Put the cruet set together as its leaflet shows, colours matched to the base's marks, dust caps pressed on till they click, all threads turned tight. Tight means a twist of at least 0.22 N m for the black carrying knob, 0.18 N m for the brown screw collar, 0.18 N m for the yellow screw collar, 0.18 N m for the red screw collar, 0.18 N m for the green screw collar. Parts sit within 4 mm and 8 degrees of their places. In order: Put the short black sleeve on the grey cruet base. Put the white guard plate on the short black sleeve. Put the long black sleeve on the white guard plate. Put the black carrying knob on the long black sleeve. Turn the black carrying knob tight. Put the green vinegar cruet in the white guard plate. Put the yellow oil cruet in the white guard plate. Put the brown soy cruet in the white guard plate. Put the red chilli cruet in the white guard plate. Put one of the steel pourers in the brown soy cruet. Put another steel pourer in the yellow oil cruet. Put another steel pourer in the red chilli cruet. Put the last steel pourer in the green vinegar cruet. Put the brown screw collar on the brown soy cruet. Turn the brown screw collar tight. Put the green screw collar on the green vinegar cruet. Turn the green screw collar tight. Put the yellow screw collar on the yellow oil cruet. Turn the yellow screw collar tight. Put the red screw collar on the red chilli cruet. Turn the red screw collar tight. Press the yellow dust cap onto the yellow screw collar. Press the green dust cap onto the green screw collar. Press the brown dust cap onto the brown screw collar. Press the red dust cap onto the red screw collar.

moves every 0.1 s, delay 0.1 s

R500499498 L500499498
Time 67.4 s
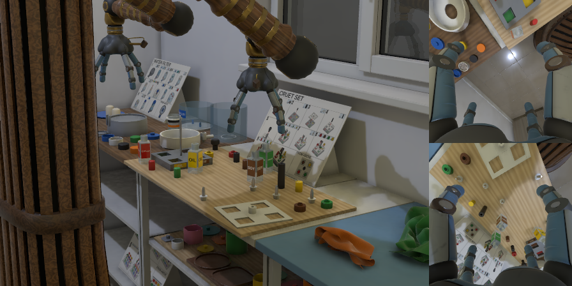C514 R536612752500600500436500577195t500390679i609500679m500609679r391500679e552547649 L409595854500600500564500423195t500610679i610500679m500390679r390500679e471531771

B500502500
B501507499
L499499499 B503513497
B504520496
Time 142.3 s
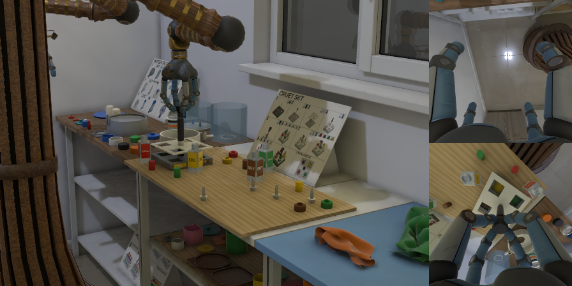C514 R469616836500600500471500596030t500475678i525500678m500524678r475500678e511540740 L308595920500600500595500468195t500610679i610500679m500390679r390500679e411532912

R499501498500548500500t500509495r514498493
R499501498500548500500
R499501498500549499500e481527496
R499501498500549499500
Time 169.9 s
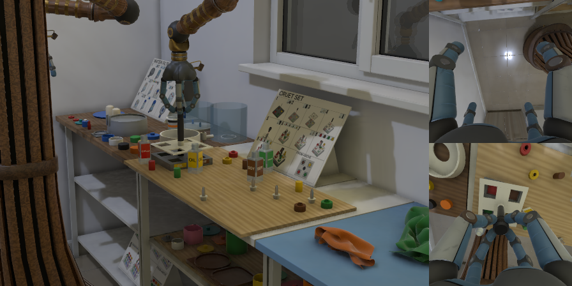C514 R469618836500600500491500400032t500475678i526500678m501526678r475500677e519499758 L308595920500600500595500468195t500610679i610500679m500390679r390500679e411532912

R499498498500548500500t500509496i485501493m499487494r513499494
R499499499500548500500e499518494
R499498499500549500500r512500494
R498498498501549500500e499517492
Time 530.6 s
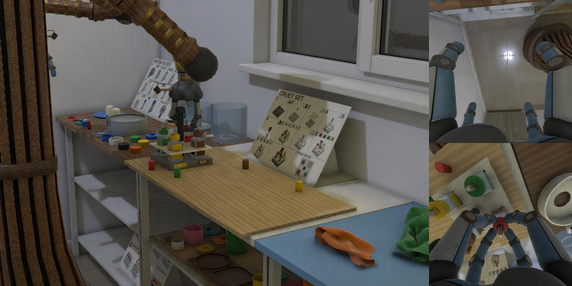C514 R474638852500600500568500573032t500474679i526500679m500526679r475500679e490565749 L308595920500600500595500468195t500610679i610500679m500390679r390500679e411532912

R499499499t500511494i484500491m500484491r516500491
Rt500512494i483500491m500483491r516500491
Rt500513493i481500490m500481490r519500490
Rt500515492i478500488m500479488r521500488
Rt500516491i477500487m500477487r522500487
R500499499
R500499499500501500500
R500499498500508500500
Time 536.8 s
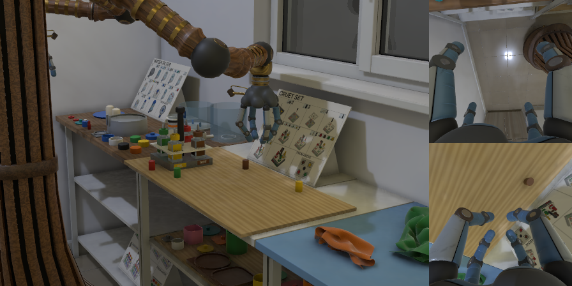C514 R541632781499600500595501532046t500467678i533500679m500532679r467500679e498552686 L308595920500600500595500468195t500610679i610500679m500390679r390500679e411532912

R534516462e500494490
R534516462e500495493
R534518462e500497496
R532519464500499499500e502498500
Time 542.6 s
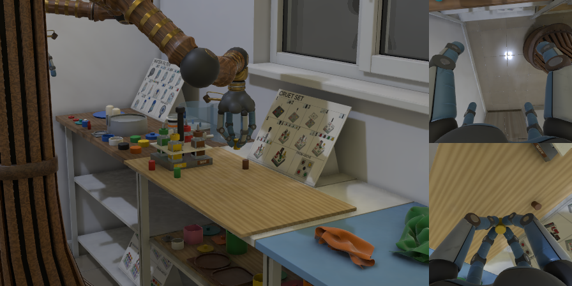C514 R518635784501600500591499541018t500482678i519500678m500520678r481500678e491558683 L308595920500600500595500468195t500610679i610500679m500390679r390500679e411532912

R457483526e503507522
R457483526500498500500e503507524
R457484527500498500500e503508527
R457483527500498501500e503508530
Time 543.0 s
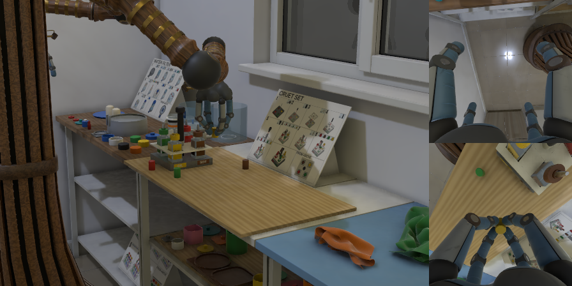C514 R502628795501600500590499544018t500482678i519500678m500520678r481500678e492561691 L308595920500600500595500468195t500610679i610500679m500390679r390500679e411532912

R457483526500498501500e503508532
R457484526500498500500e510498534
R457485527500498500500e518488537
R457487527500498501500e522481541
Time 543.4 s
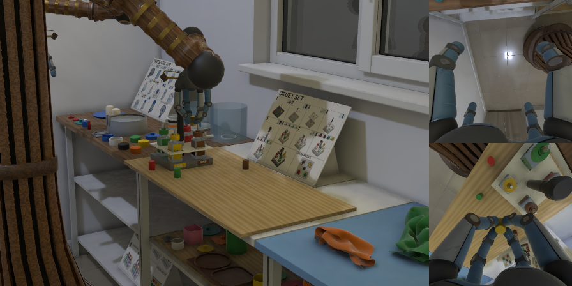C514 R480620809501600500588499547018t500482678i519500678m500520678r481500678e495563705 L308595920500600500595500468195t500610679i610500679m500390679r390500679e411532912

R461492523501498501500e514488537
R470499517501498501500
R482507510
R493514503
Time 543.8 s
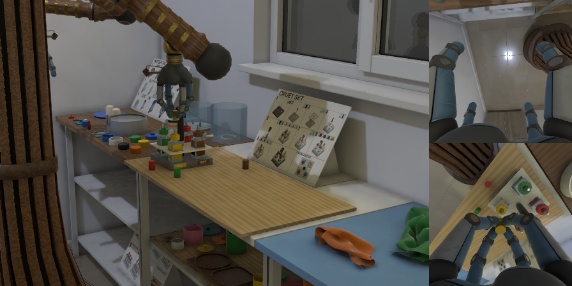C514 R465618819500600500587500549018t500482678i519500678m500520678r481500678e500559721 L308595920500600500595500468195t500610679i610500679m500390679r390500679e411532912

R499515498
R500510498
R500504499
hold
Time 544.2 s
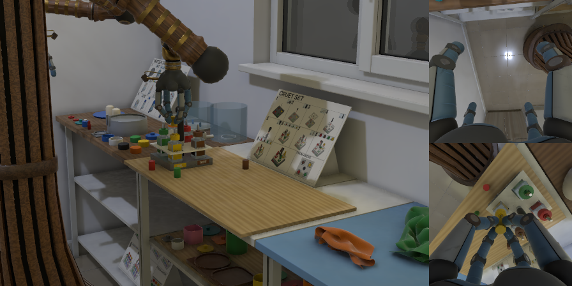C514 R464623819500600500587500549018t500482678i519500678m500520678r481500678e498561721 L308595920500600500595500468195t500610679i610500679m500390679r390500679e411532912

hold
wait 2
Ri490501495m499489494
hold
R500500497
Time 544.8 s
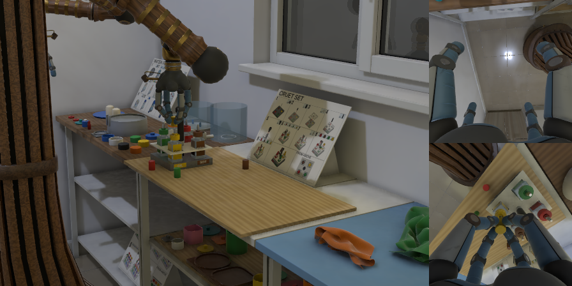C514 R464624819500600500587500549018t500482678i519500678m500520678r481500678e498561721 L308595920500600500595500468195t500610679i610500679m500390679r390500679e411532912

hold
R500499498
hold
hold
hold
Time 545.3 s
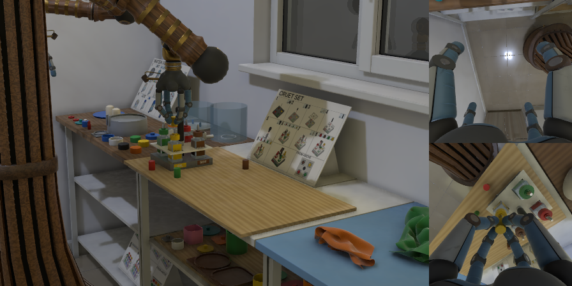C514 R465624819500600500587500549018t500482678i519500678m500519678r481500678e498561721 L308595920500600500595500468195t500610679i610500679m500390679r390500679e411532912

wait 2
R499501499
R500503499
R500504499
R500504499
R500504499
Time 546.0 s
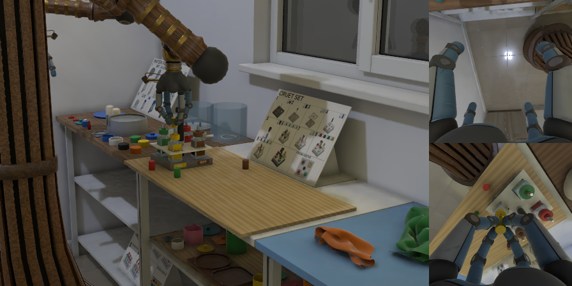C514 R465625819500600500587500549018t500482678i519500678m500519678r481500678e498562721 L308595920500600500595500468195t500610679i610500679m500390679r390500679e411532912

R500503499
R500503499
R500503498
R499503498
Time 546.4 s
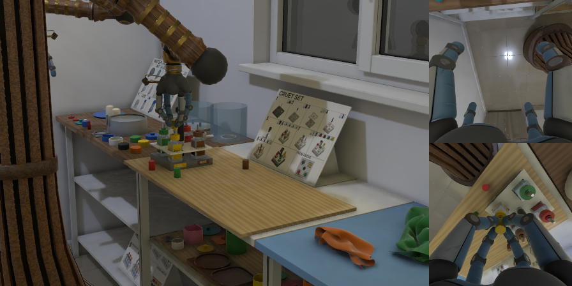C514 R465627819500600500587500549018t500482678i519500678m500519678r481500678e497562720 L308595920500600500595500468195t500610679i610500679m500390679r390500679e411532912

R499502499
R500502499
R500502499
R500502498
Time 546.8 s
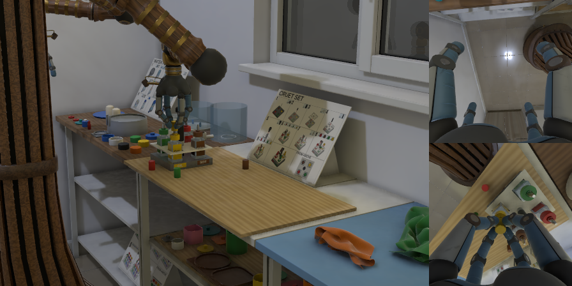C514 R465628819500600500587500549018t500482678i519500678m500519678r481500678e497563720 L308595920500600500595500468195t500610679i610500679m500390679r390500679e411532912

R500502498
R500502499t500509495i490500495r512500493
R499503499e502498502
R499504498
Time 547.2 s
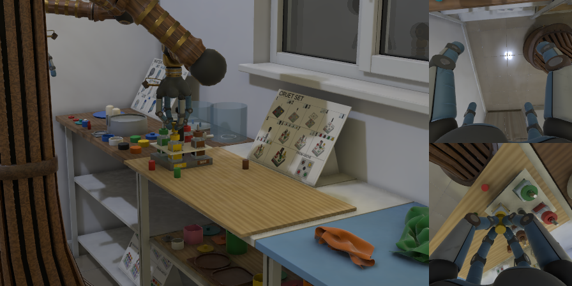C514 R465629819500600500587500549018t500482678i519500678m500519678r481500678e497563720 L308595920500600500595500468195t500610679i610500679m500390679r390500679e411532912

R500503498
R499503499
R499503499
hold
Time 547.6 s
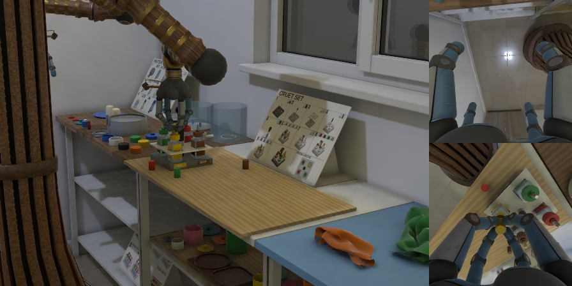C514 R465631819500600500587500549018t500482678i519500678m500520678r481501678e497563720 L308595920500600500595500468195t500610679i610500679m500390679r390500679e411532912

R500501498
R500502498
hold
R500499499
hold
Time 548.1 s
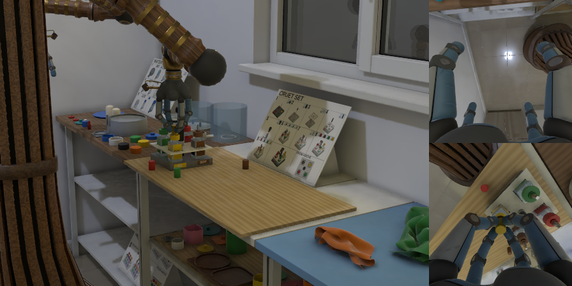C514 R465632819500600500587500549018t500482678i519500678m500520678r481501678e497563720 L308595920500600500595500468195t500610679i610500679m500390679r390500679e411532912

hold
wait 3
R499501498t500510494i487500493m499485492r514499492
R500502498t500516490i478500487m499477486r523499486
R500503498t500518489i475501485m499474483r526499484
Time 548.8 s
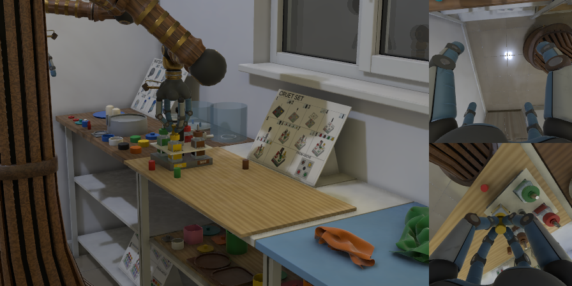C514 R465632819500600500587500549018t500482678i519500678m500520678r481501677e497563720 L308595920500600500595500468195t500610679i610500679m500390679r390500679e411532912

hold
R500504499
R500505499
hold
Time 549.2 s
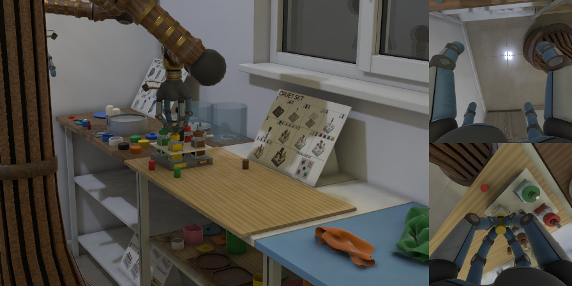C514 R465632819500600500587500549017t500483677i518500677m500519677r482501677e497563720 L308595920500600500595500468195t500610679i610500679m500390679r390500679e411532912

hold
R500500499
hold
hold
hold
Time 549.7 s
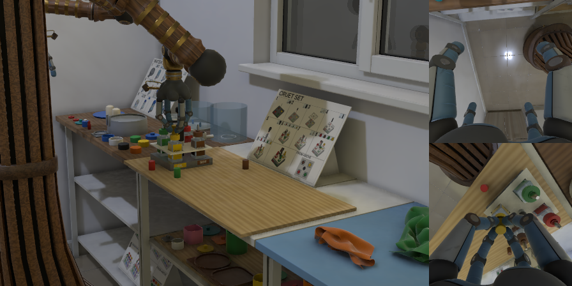C514 R465632819500600500587500549017t500482677i518500677m500519677r482501677e497563720 L308595920500600500595500468195t500610679i610500679m500390679r390500679e411532912

R499499498
hold
R500500499
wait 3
Rt500511494i485501492m499484492r516499492
Rt500502499i497500499m500497499r503500499
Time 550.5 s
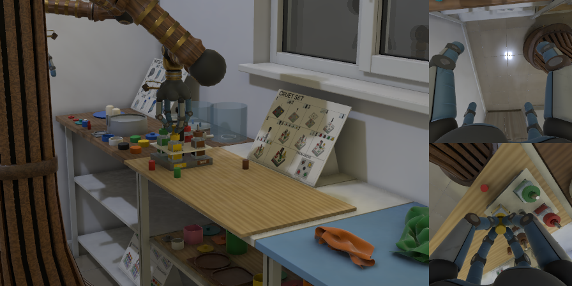C514 R465632819500600500587500549018t500482678i519500678m500519677r481501678e497563720 L308595920500600500595500468195t500610679i610500679m500390679r390500679e411532912

Rt500499500i501500500m500501500r499500500
Rt500499500i501500500
Rt500498499i502500499m500502499r498500499
Rt500498499i502500499m500502499r498500499
Rt500493500i507500500m500507500r494500500
Rt500493501m500507501r493500501
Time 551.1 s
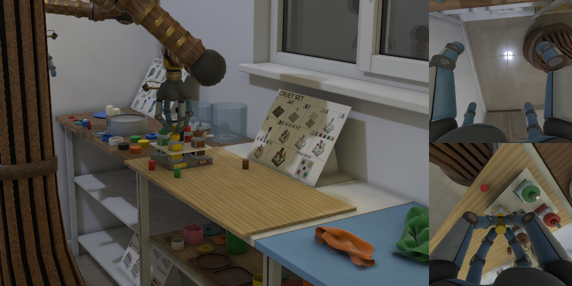C514 R465632819500600500587500549024t500479677i521500677m500522677r478501677e496563720 L308595920500600500595500468195t500610679i610500679m500390679r390500679e411532912

Ri505500501m500505501
Ri503500501m500502501
Rr499499501
hold
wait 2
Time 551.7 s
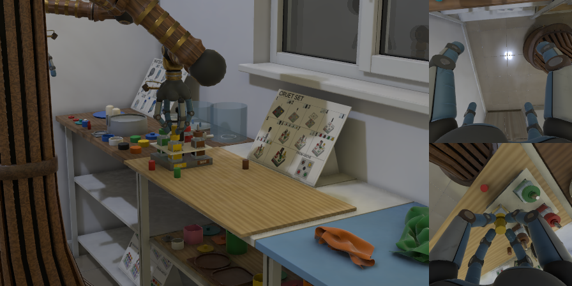C514 R465632819500600500587500549036t500472678i528500678m500528678r472500679e496563720 L308595920500600500595500468195t500610679i610500679m500390679r390500679e411532912

R500497499
R499493498
R499486498
R500475497500498500500
R500471492500496500500
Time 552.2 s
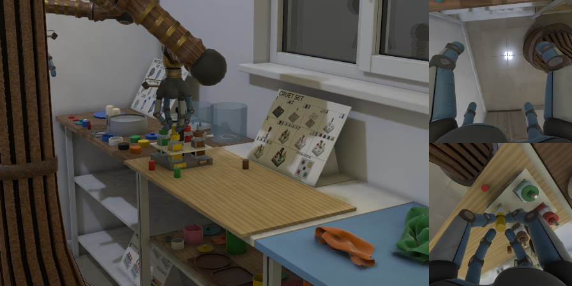C514 R465629819500600500587500549036t500472678i528500678m500528678r472500679e497563720 L308595920500600500595500468195t500610679i610500679m500390679r390500679e411532912

R501480483500495500500
R503495472500494500500e507490477
R505510463500493500500e505490466
R506520458499491500500e501491460
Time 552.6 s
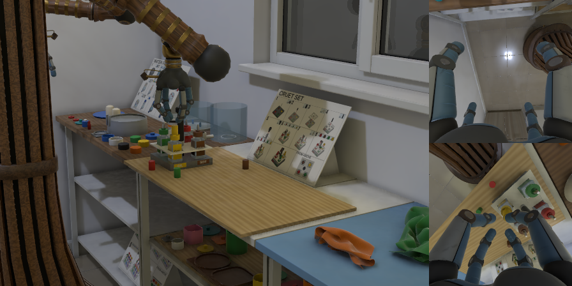C514 R465621814500600500584500555036t500472678i528500678m500528678r472500679e500559714 L308595920500600500595500468195t500610679i610500679m500390679r390500679e411532912

R505527459499490500500e499491460
R504533463500491500500e498492465
R503537469500491500500
R502538477500491500500
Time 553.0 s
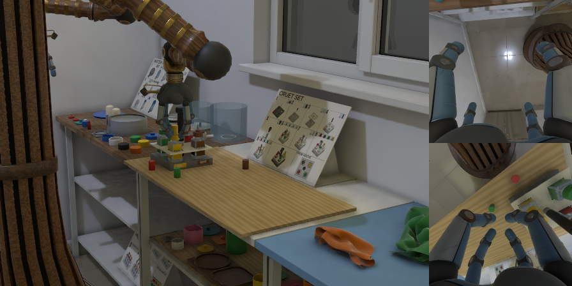C514 R468633795501600500574499567036t500472678i528500678m500528678r472500679e500555696 L308595920500600500595500468195t500610679i610500679m500390679r390500679e411532912

R502537485499492500500
R501532492499494501500
R500523497500497500500
R500514498501499500500
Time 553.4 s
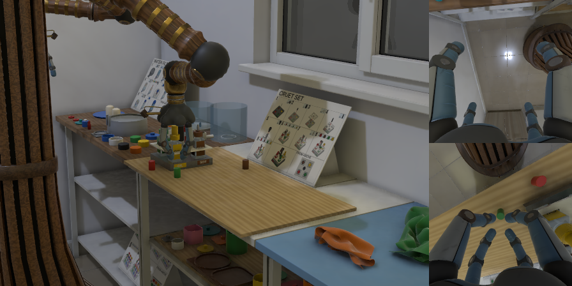C514 R469649788500600500566500575036t500472678i528500678m500528678r472500679e498555692 L308595920500600500595500468195t500610679i610500679m500390679r390500679e411532912

R499506499
R499502499500500500500
hold
hold
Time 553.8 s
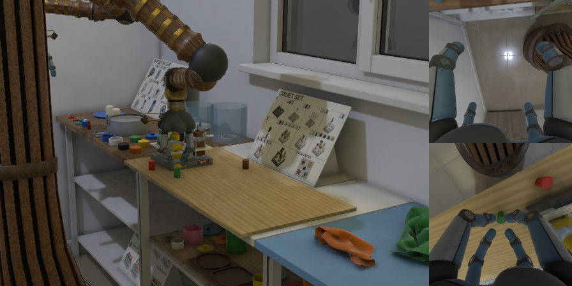C514 R469653788500600500565500576036t500472678i528500678m500528678r472500679e497556692 L308595920500600500595500468195t500610679i610500679m500390679r390500679e411532912

hold
hold
R499507499
R499516499
R500520499
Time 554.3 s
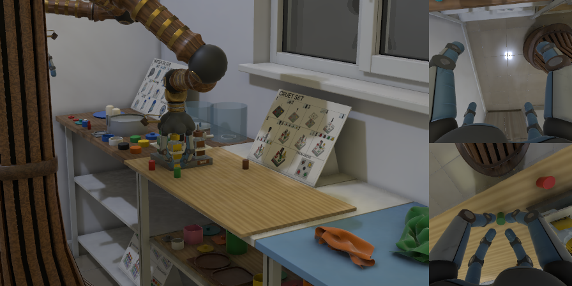C514 R469656788500600500565500576036t500472678i528500678m500528678r472500679e497557692 L308595920500600500595500468195t500610679i610500679m500390679r390500679e411532912

R500518499
R500512499
R499505499
hold
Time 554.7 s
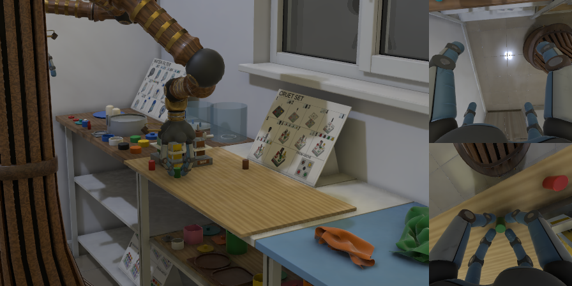C514 R469662789500600500565500576036t500472678i528500678m500528678r472500679e495560693 L308595920500600500595500468195t500610679i610500679m500390679r390500679e411532912

hold
hold
Rt500504501i496500501m500496501r505500500
hold
Rt500504500i495500500m500495500r506500500
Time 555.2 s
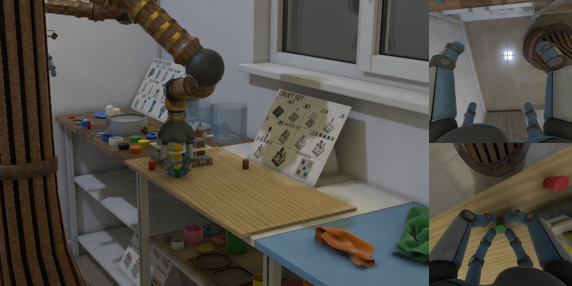C514 R469663789500600500565500576035t500473679i528500679m500528679r472500679e495560693 L308595920500600500595500468195t500610679i610500679m500390679r390500679e411532912

Rt500506500i494500500m500494500r506500500
Rt500503499i496500498m500496498r503500498
Rt500505497i492500496m500492496r507500496
Rt500501499i498500499m500498499r502500499
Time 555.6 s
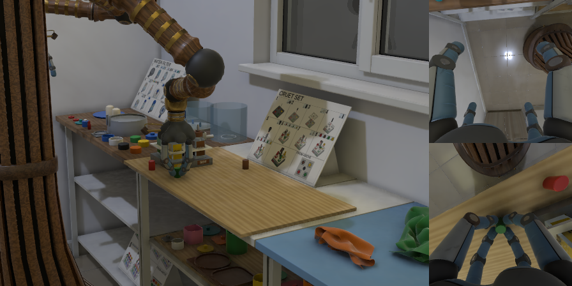C514 R469663789500600500565500576022t500479679i521500679m500521678r479500678e495560693 L308595920500600500595500468195t500610679i610500679m500390679r390500679e411532912

Rt500504499i494501498m500494498r506500498
Rt500507498i489501496m500490496r511500496
Rt500509496i487501494m500487494r513500494
hold
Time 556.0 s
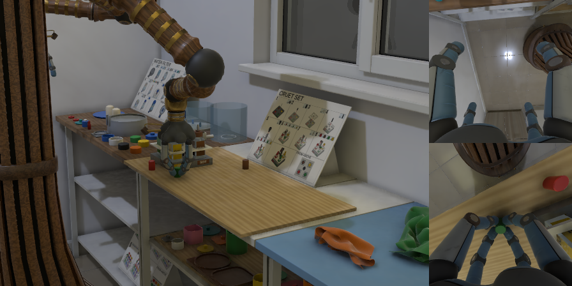C514 R469663789500600500565500576019t500481678i520500678m501520678r481500678e495560693 L308595920500600500595500468195t500610679i610500679m500390679r390500679e411532912

hold
Rt500507496m499489494r511500494
Ri489501494
Rt500506497m499490495
hold
R500495499t500507496i488501493m499489494r512500494
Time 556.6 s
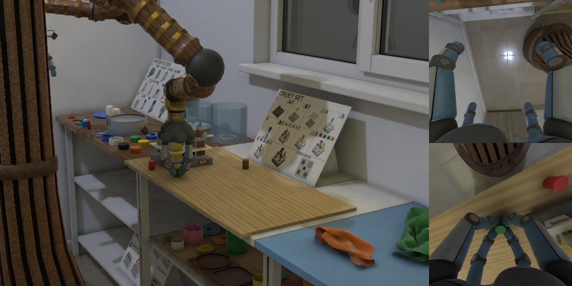C514 R469663789500600500565500576019t500481678i519500678m500519678r481500678e495560693 L308595920500600500595500468195t500610679i610500679m500390679r390500679e411532912

R500488499e505493500
R499476500500502500500e506491499
R498462503500504500500e506492499
R497454508500505500500m499488494e507494503
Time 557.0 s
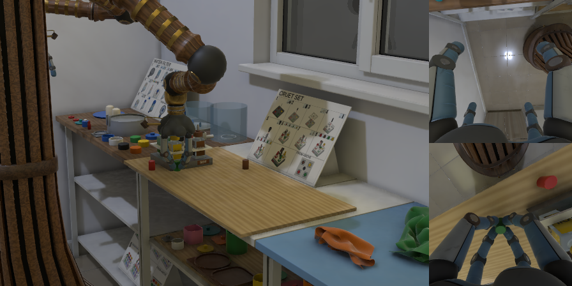C514 R468655789500600500567500575019t500481678i519500678m500519678r481500678e496557693 L308595920500600500595500468195t500610679i610500679m500390679r390500679e411532912

R495453514500506500500e507497511
R492455520500506500500r513500493e506501520
R490457526500506500500e505504529
R489460532499506500500e504506538
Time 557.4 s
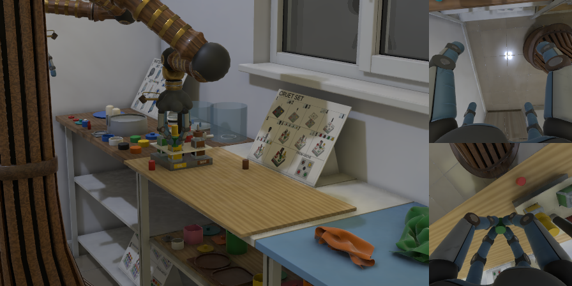C514 R466634796500600501573499569018t500481678i519500678m500519678r481500678e499556696 L308595920500600500595500468195t500610679i610500679m500390679r390500679e411532912

R488464536499506500500e502507545
R487468540500506500500e501507549
R486471542500507500500e502503553
R485475543500507500500e510488557
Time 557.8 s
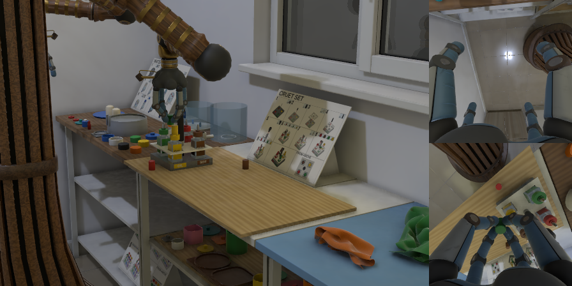C514 R461619813500600500579500561018t500481678i519500678m500519678r481500678e500559714 L308595920500600500595500468195t500610679i610500679m500390679r390500679e411532912

R485478544501506500500e511481557
R486485542501505500500e510477553
R487494536501504500500e504483544
R491505528501504500500e496495529
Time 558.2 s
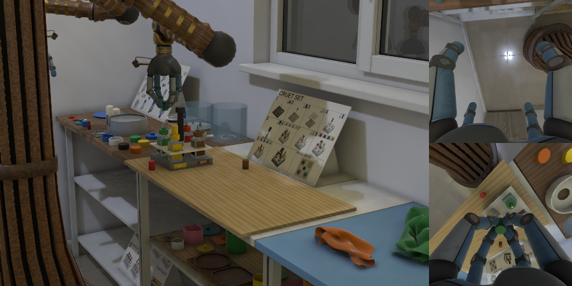C514 R456611830500600499584501555018t500481678i519500678m500519678r481500678e504552739 L308595920500600500595500468195t500610679i610500679m500390679r390500679e411532912

R494517518501504500500e491507515
R497524509502503500500e491510505
R499526502e493510499
R499521499e495507497
